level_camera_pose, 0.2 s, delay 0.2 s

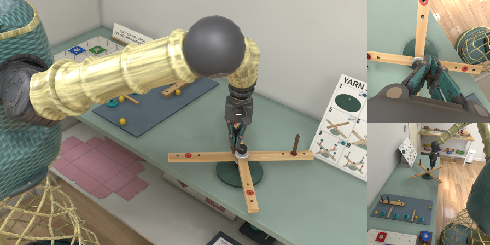R 182 941 1171, -1 100 1, -100 -1 10, 4. Base. Camera 1109, 1 60 80, 100 -2 0
R546735543499600501400499510004 B500500500

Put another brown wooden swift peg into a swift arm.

R555736519500600500400500510000
